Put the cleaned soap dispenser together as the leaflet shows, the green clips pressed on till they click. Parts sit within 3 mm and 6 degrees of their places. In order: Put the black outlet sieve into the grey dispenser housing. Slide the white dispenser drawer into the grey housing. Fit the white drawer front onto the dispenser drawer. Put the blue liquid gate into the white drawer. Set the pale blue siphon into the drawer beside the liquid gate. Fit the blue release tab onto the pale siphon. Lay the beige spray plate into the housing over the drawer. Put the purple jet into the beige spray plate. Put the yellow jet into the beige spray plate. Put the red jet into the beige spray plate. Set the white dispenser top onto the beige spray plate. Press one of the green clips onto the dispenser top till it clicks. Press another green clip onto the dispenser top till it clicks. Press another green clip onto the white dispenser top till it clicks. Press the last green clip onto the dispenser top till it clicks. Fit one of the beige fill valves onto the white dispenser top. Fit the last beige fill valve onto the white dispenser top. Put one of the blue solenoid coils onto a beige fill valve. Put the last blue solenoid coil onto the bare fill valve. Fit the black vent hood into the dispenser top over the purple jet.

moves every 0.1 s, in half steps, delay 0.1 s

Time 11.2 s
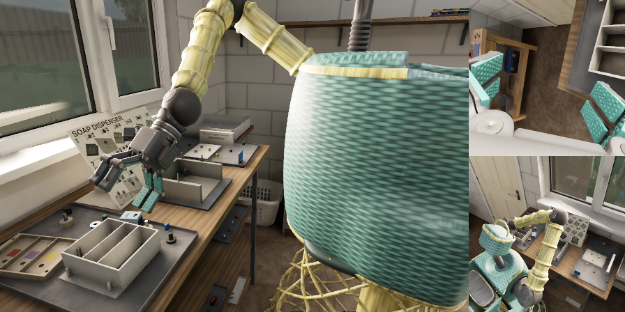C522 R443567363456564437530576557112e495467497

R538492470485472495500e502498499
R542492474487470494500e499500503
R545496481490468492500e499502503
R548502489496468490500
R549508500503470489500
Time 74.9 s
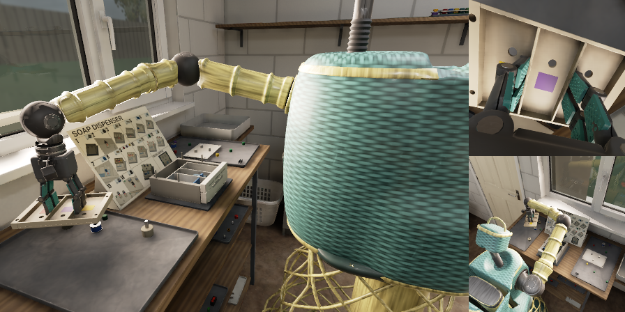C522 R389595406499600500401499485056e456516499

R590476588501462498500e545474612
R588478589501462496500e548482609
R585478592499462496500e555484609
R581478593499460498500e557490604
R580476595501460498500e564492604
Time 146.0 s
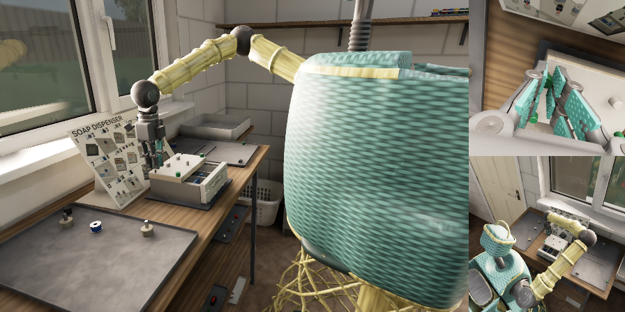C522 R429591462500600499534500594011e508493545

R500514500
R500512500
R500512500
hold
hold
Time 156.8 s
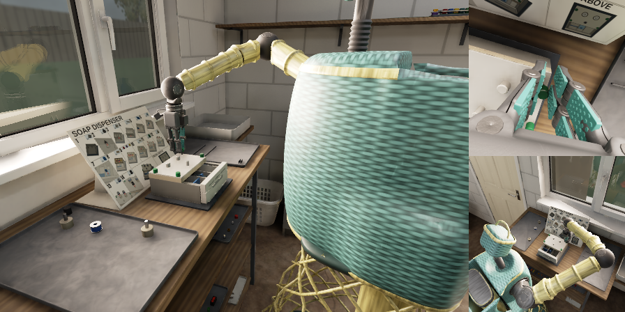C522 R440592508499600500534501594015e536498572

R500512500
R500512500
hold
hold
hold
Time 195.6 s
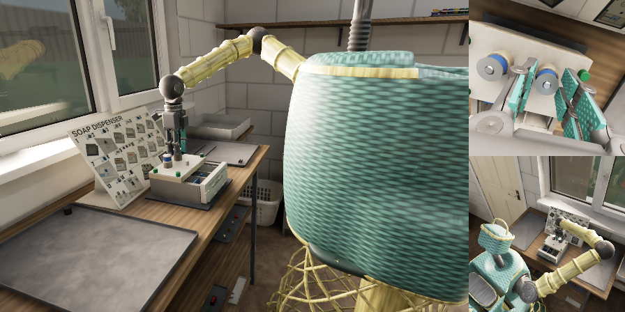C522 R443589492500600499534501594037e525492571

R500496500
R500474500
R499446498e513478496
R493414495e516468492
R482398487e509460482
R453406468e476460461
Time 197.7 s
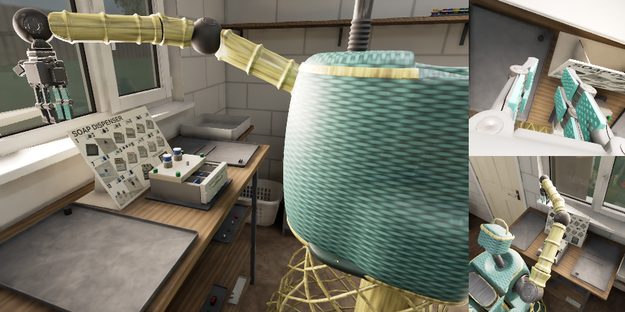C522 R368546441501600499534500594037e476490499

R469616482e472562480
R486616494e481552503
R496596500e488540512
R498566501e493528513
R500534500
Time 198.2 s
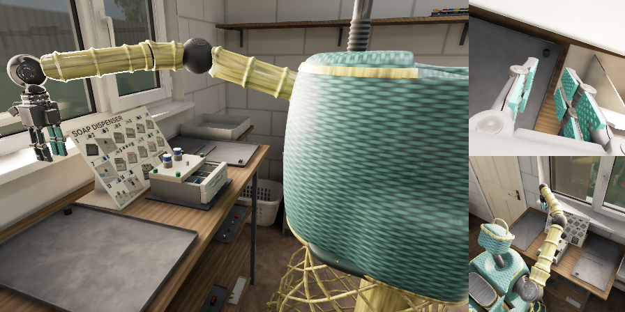C522 R362573437501600500534500594037e468505492

hold
hold
hold
R500522500500500500496
R500546500
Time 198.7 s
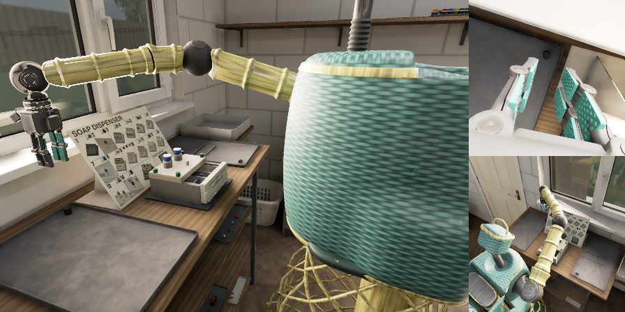C522 R362576437500600500534500594036e468507493

R502568499
R502578499e493538508
R502582499e491546509
R500582500
R500580500
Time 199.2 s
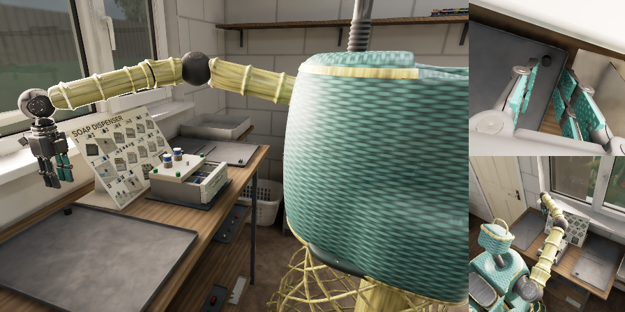C522 R362595437500600500534500594033e466516495

R501580497
R502574499e494540501
R500564500e495542503
R501552502e496532502
R500540500
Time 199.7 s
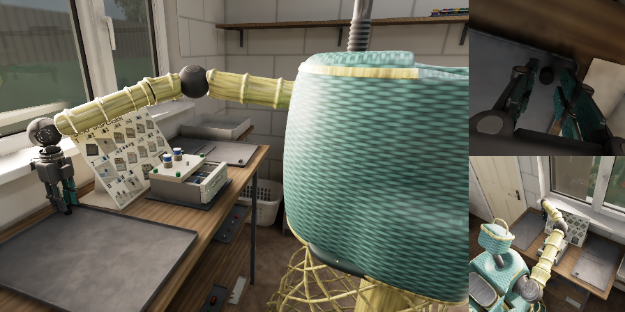C522 R362615437500600500534500594033e464527494

R502524499
hold
hold
hold
hold
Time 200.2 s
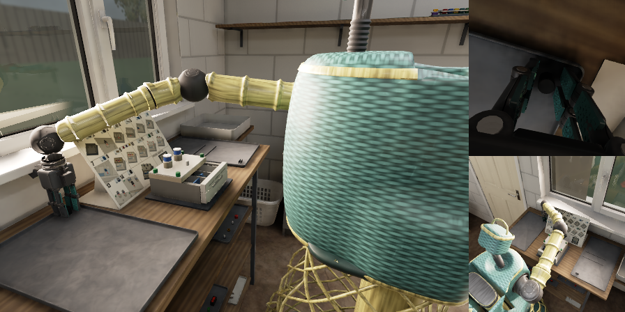C522 R362619437500600500534500594033e463530494

hold
R498500501500500500468
R500500500
hold
hold
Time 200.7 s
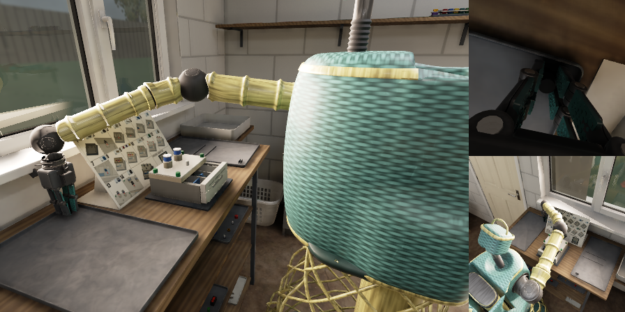C522 R362619437500600500534500594019e463530494

hold
R500500500
R500486500
R500460500
R500426500
R502396499e512444507
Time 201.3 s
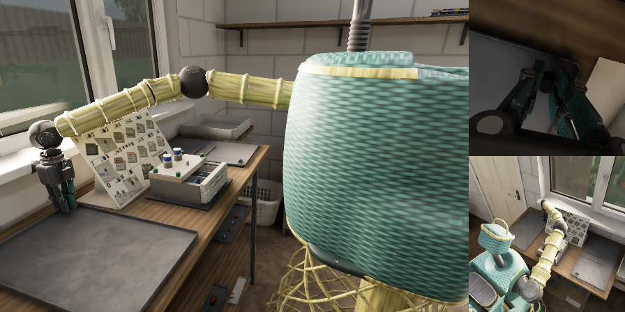C522 R362614437500600500534500594019e464527494

R504376500e513440509
R506372499e516436505
R513372498e518434505
R522372496e521428507
R539380494e529424519
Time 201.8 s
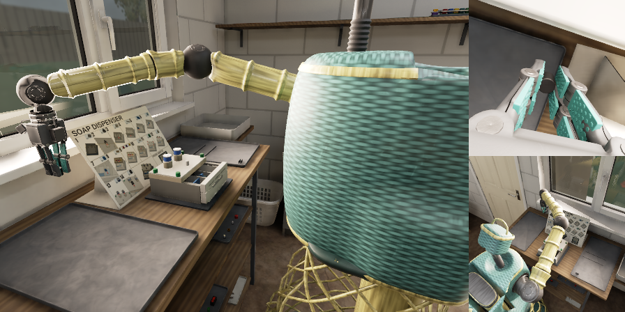C522 R364581437500600500534500594019e467510496

R559392493e537422533
R585422491e544426552
R609464490e547436568
R624498499e550448578
R628518515e553458585
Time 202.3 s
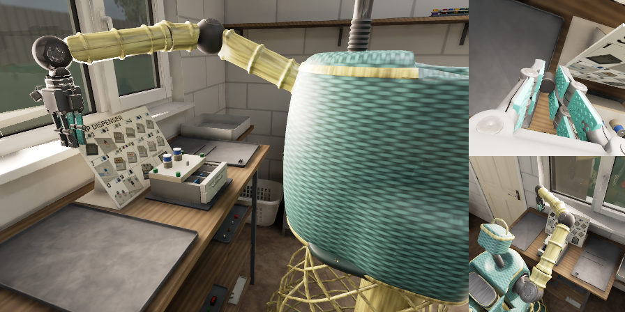C522 R385560434499600500534500594019e478490507

R624524534e557468588
R619526550e561474591
R613526562e562482594
R607524572e567486594
R603526581e570492592
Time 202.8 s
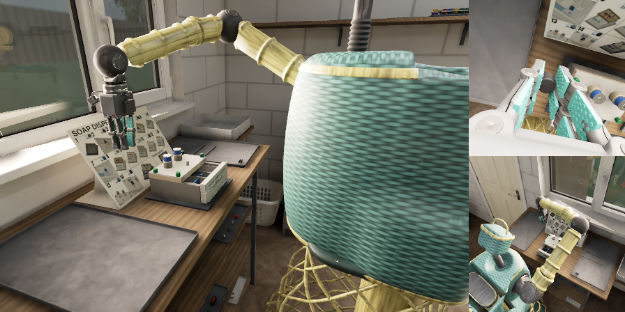C522 R417566446499600500534501594019e494480530

R600528584e574496591
R596530586e577502587
R595534584e578508584
R591544580e573516580
R583556573e564522571
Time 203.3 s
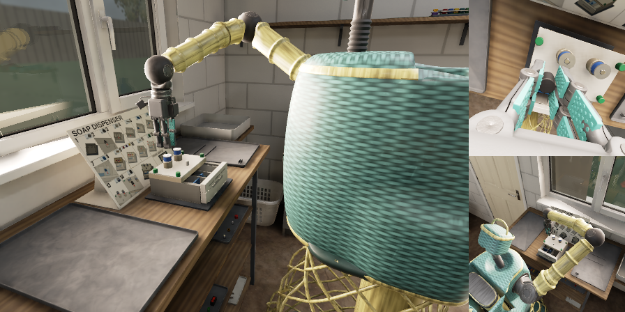C522 R443573468499600500534501594019e514479554

R565566555e544526552
R538562532e519524529
R515544513e502518513
R504520503
hold
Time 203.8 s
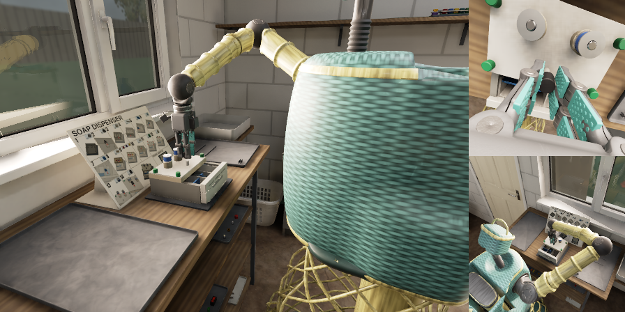C522 R454587478500600500534500594019e524485566

hold
hold
R499506498
R499512498499500498500
R499512498
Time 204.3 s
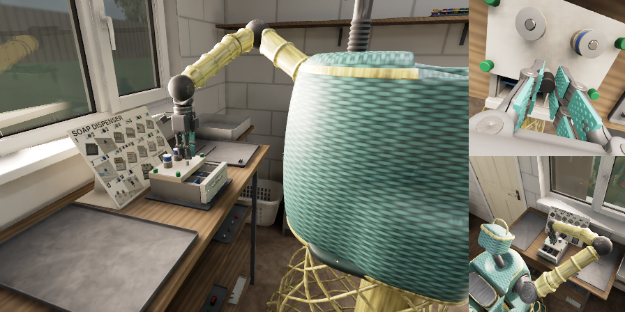C522 R455588478500600500534500594019e524485566

R497512499
R499516498
R500520500
R500520500
R500516500
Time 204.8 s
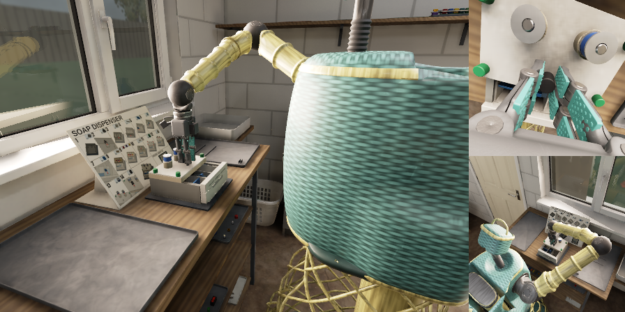C522 R454593478501600499534500594019e522487566

R502508499
Re500508504
hold
hold
hold
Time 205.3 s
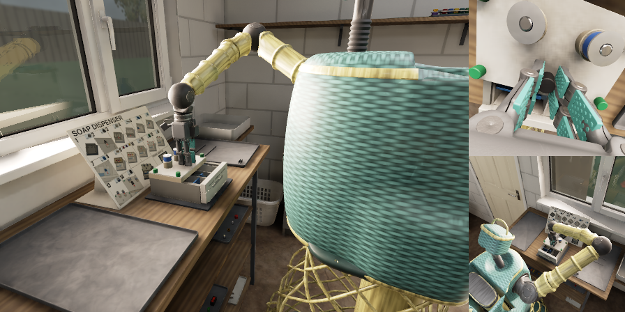C522 R454594478501600499534500594019e521489566

R499500498500500500540
R499500498500500500540
R500500500500500500540
R500500500500500500528
hold
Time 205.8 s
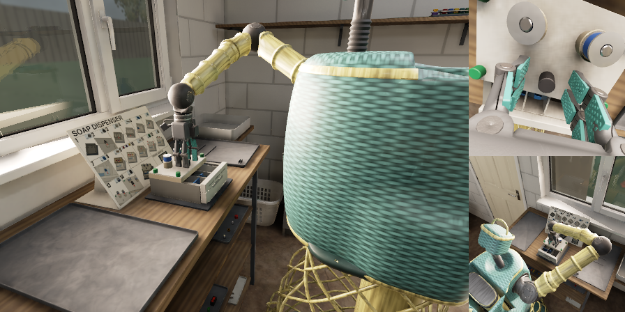C522 R454594478501600499534500594061e521489566

hold
R500494500
R500474500
R502448499
R504422498e527468500
R507408501e536468505
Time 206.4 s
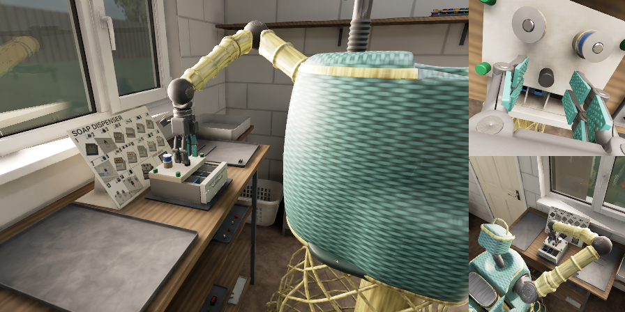C522 R454589478501600499534501594061e523486566

R526408507e552466510
R549418514e567468518
R572436520e576476527
R580454521e578484531
R569470517e564492526
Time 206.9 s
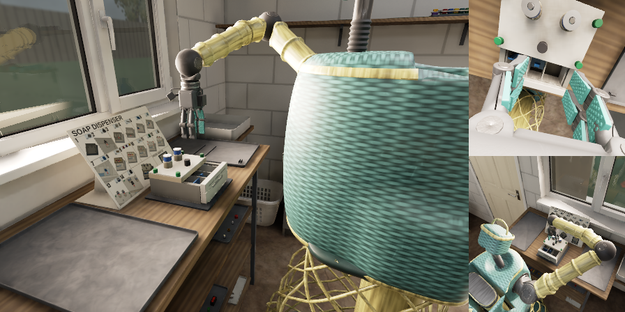C522 R464567481500600499534501594061e539477570

R549480514e546496517
R523490506e522498509
R507498501e505500502
Re497502499
hold
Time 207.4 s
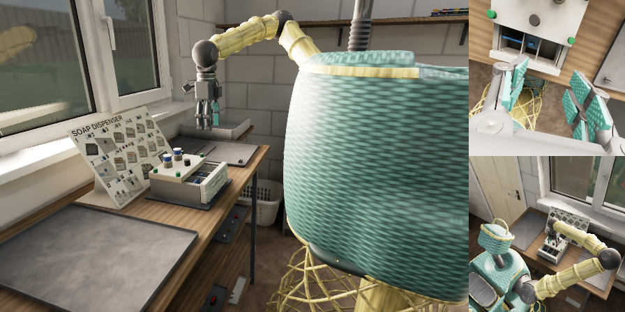C522 R475562484500600499534501594061e549476574

hold
hold
hold
hold
hold
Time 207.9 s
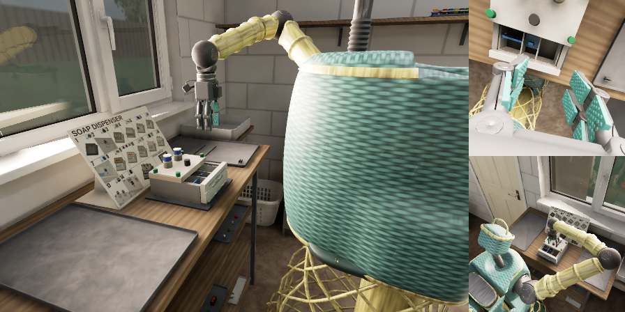C522 R475562484501600499534501594061e549476574

hold
hold
hold
hold
hold
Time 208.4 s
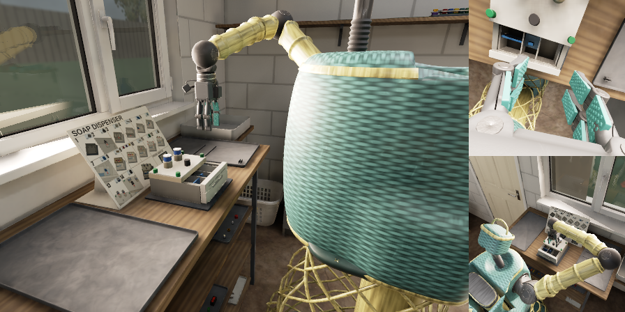C522 R475562484501600499534501594061e549476574

done
